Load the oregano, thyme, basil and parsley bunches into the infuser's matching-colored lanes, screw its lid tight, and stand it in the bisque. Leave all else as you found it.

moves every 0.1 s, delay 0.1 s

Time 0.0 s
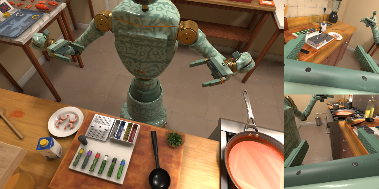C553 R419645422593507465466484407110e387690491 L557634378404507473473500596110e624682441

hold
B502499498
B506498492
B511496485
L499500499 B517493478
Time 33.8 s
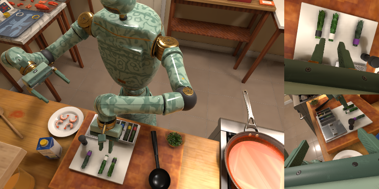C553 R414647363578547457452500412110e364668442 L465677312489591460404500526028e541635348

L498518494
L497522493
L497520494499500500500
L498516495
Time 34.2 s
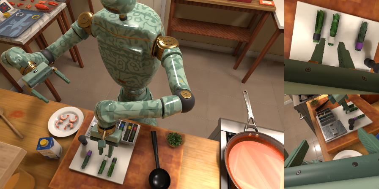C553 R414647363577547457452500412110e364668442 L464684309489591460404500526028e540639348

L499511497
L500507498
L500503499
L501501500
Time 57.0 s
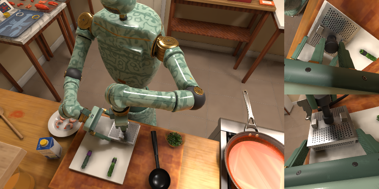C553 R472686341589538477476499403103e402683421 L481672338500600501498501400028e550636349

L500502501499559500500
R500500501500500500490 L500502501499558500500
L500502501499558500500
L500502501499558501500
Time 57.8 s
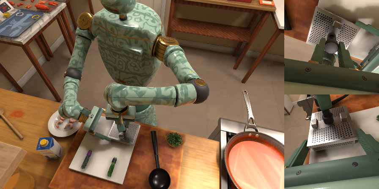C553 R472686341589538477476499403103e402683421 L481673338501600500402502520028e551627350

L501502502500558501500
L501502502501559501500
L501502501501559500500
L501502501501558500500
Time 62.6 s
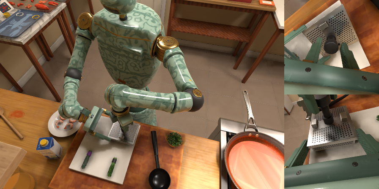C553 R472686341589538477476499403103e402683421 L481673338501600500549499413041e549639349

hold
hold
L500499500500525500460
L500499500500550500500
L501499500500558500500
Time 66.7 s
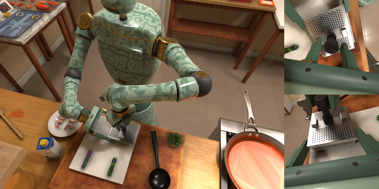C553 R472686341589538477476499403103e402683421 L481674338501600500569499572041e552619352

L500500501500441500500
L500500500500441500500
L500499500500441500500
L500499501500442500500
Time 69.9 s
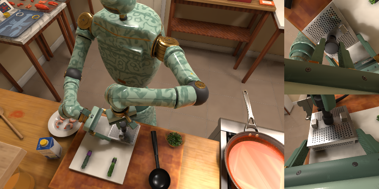C553 R472686341589538477476499403103e402683421 L481674338501600500404501473028e551629350

L500499501500559500500
L500499501500558500500
L500499501500558500500
L500499501500559500500
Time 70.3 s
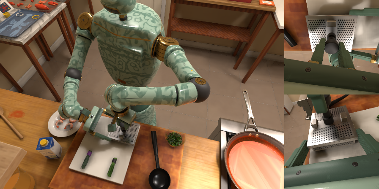C553 R472686341589538477476499403103e402683421 L481674338501600500418501558028e552625351

L500499501500559500500
L500499501500559500500
L500499501500558501500
L500499500500558501500
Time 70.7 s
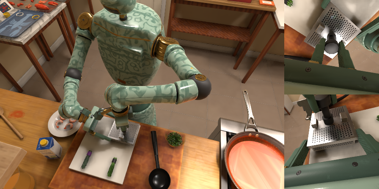C553 R472686341589538477476499403103e402683421 L481674338501600500494500600028e552622351

L500499500500559500500
L500499500500559500500
L500499501500558500500
L500499501500559500500
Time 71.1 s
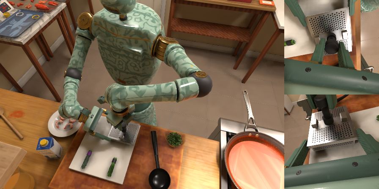C553 R472686341589538477476499403103e402683421 L481674338501600500573499568028e552619352

L500499501500559500500
L500499500500558500500
L500499500500558500500
L500499500500555501500
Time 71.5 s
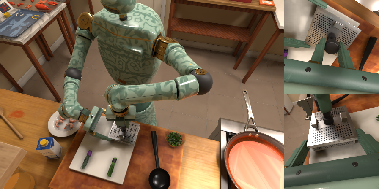C553 R472686341589538477476499403103e402683421 L481674338501600500599499486028e551616353

L500499501500534501500
L500499501500512500500
hold
hold
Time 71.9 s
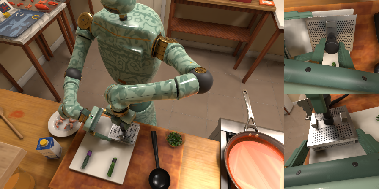C553 R472686341589538477476499403103e402683421 L481674338501600500585499447028e551615353

L500499501500475501513
L500499500500451501500
L500500500500442500500
L500500500500442500500
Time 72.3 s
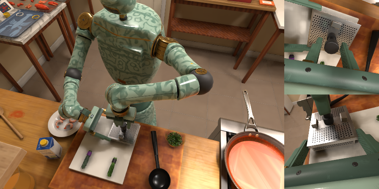C553 R472686341589538477476499403103e402683421 L481674338501600500600499491041e552616353

L500500501500442500500
L501500501500441500500
L500499500500441500500
L500500500500442500500
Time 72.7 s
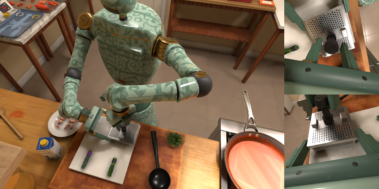C553 R472686341589538477476499403103e402683421 L481674338501600500570499572041e552619352

L500499501500441500500
L500500501500441500500
L500500500500442500500
L500500500500442500500
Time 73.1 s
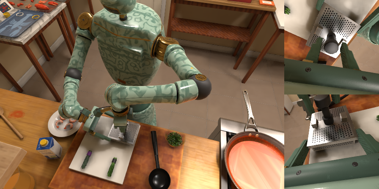C553 R472686341589538477476499403103e402683421 L481674338501600500488500599041e552622352

L500499501500442500500
L501500501500442500500
L501500500500441500500
L500500500500441500500
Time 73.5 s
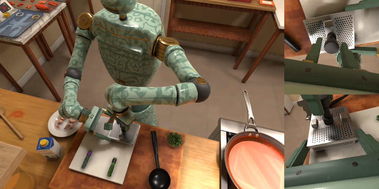C553 R472686341589538477476499403103e402683421 L481674338501600500416500554041e552625351

L500499501500441500500
L500499501500442500500
L500500500500442499500
L500500500500442499500
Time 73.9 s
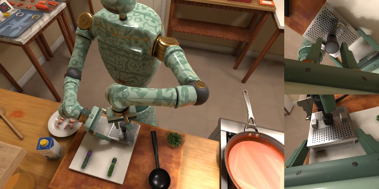C553 R472686341589538477476499403103e402683421 L481674338500600500405500469041e552629350

L500500501500441500500e498506499
L501500501500442500500
L501499500500442500500
L500500500500442500500
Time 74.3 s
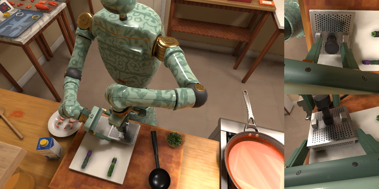C553 R472686341589538477476499403103e402683421 L481674338501600500464500407041e551632350

L500500501500442500500
L500500501500445500500
L500500500500466500500
hold
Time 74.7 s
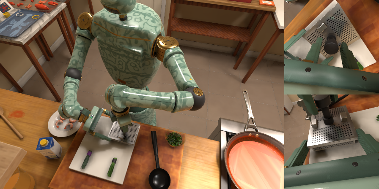C553 R472686341589538477476499403103e402683421 L481674338501600500544499410041e550637349

L500499501500499500500
hold
L500499501500504500460
L500499500500525500500
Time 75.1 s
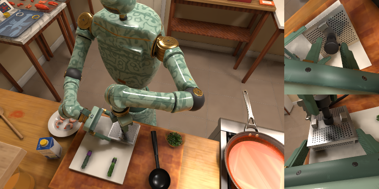C553 R472686341589538477476499403103e402683421 L481674338501600500546499411041e550637349

L500500500500547500500
L500500500500557500500
L500500500500558500500
L500500501500559500500
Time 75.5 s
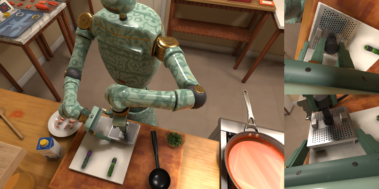C553 R472686341589538477476499403103e402683421 L481674338501600500479500402028e551634350

L500500501500559500500
L500500501500558500500
L500500501500558500500
L500500501500559500500
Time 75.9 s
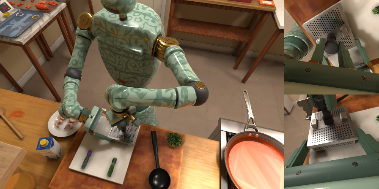C553 R472686341589538477476499403103e402683421 L481674338501600500411501454028e551630350

L500500501500559500500
L501500501500558500500
L501500501500558500500
L501500501500559500500
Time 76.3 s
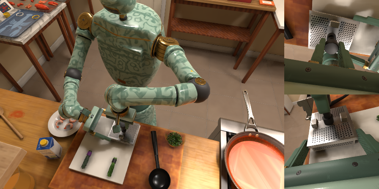C553 R472686341589538477476499403103e402683421 L481674338501600500408501540028e552626351

L501500501500559500500
L501500501500559500500
L501500501500559501500
L501500501500558501500
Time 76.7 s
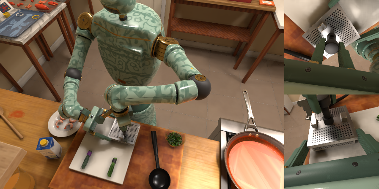C553 R472686341589538477476499403103e402683421 L481674338501600500474500596028e552622351

L501500501500558500500
L501500500500559500500
L500500500500559500500
L500500500500558500500
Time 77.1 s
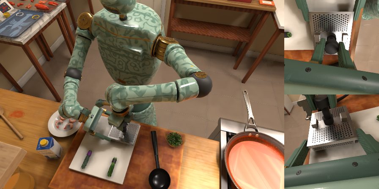C553 R472686341589538477476499403103e402683421 L481674338501600500558500581028e552619352

L500500500500558500500
L500500500499559500500
L500500500499559500500
L500500500500559500500
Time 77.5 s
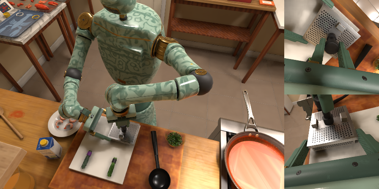C553 R472686341589538477476499403103e402683421 L481674338501600500600499506028e552617353

L500500500500555501500
L499500500500534501500
hold
hold
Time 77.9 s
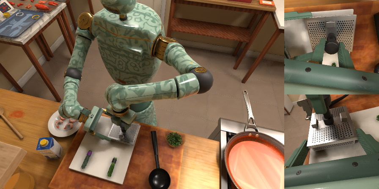C553 R472686341589538477476499403103e402683421 L481674338501600500584499446028e551615353

hold
L500500500500475501513
L500500500500451500500
L500500500500442500500
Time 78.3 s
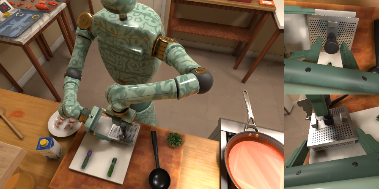C553 R472686341589538477476499403103e402683421 L481674338501600500595499469041e551615353

L500499501500441500500
L500499501500441501500
L500500500500442501500
L500500500500442500500
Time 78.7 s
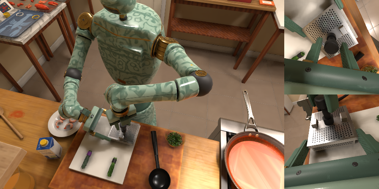C553 R472686341589538477476499403103e402683421 L481674338501600500584500554041e552618352

L500500501500441500500
L500500501500442500500
L501500500500442500500
L500499500500441500500
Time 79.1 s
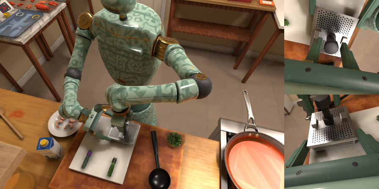C553 R472686341589538477476499403103e402683421 L481674338501600500512500599041e552621352

L500499501500441500500
L500500500500442500500
L500500500500442500500
L500500500500442500500
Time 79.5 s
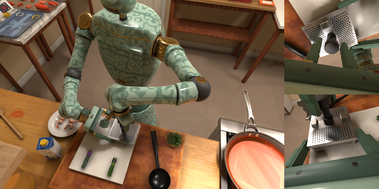C553 R472686341589538477476499403103e402683421 L481674338501600500431500572041e552624351

L501500501500442500500
L501499501500441500500
L500499501500441500500
L500500500500442500500
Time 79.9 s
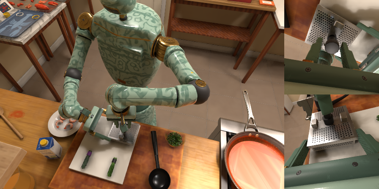C553 R472686341589538477476499403103e402683421 L481674338500600500400500492041e552628350

L500500500501442500500
L500500500501442500500
L500500501500442499500
L500500501500442499500
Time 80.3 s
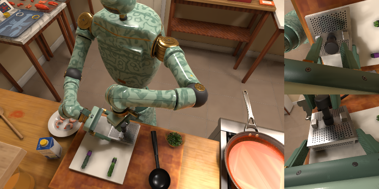C553 R472686341589538477476499403103e402683421 L481674338500600500443500418041e551632350

L500500501500441500500
L500500500500441500500
L500500500500446500500
L500500501500467500500
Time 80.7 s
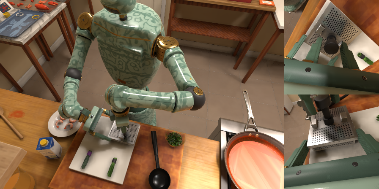C553 R472686341589538477476499403103e402683421 L481674338501600500528500404041e550636349

L501499501500488500500
hold
L500500500
hold
hold
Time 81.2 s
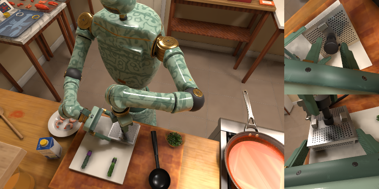C553 R472686341589538477476499403103e402683421 L481674338501600500546500411040e550638349

hold
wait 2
L500500500500525500460
L500500500500549500500
L500499500500558500500
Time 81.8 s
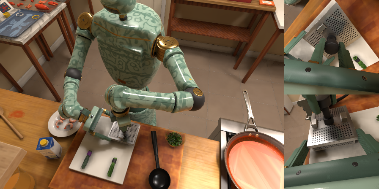C553 R472686341589538477476499403103e402683421 L481674338501600500522500402028e550637349

L500499500500559500500
L500499501500559500500
L500499501500558500500
L500499501500558500500
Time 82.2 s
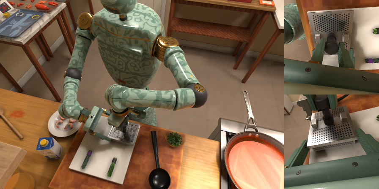C553 R472686341589538477476499403103e402683421 L481674338501600500438500421027e551632350

L500499501500558500500
L500499501500559500500
L500499501500559500500
L500499501500558500500
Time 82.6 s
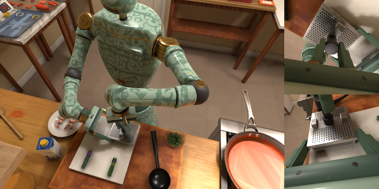C553 R472686341589538477476499403103e402683421 L481675338501600500400501498027e551628350

L500499501500558500500
L500499501500558501500
L500499501500559501500
L500499501500559501500
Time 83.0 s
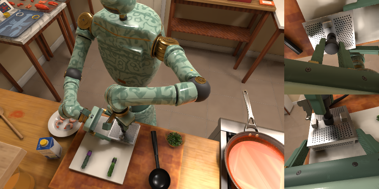C553 R472686341589538477476499403103e402683421 L481675338501600500435501576027e552624351

L500499501500558501500
L500499501500558500500
L500499501500559500500
L500499500500560500500
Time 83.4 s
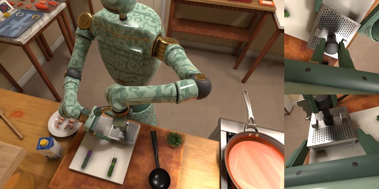C553 R472686341589538477475499403103e402683421 L481675338501600500516500599027e552621352

L500499500500560500500
L500500501500560500500
L500500501500559500500
L500500501500560500500
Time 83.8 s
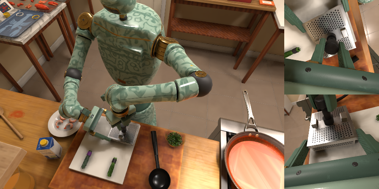C553 R472686341589538476475499403103e402683422 L481675338501600500587499550028e552618352

L500500501500561500500
L500500501500560500500
L500500500500556500500
L500500500500536500500
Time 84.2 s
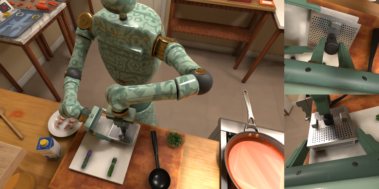C553 R472686341589538476474499403103e402683422 L481675338501600500594499466028e551616353

L500500501500515500500
hold
hold
R501500501500498500510
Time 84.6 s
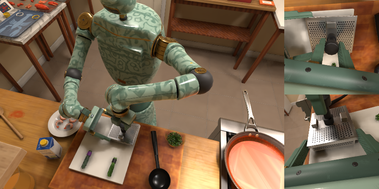C553 R472686341589538476474499403103e402683422 L481675338501600500585499447028e551615353

hold
hold
L500500500
hold
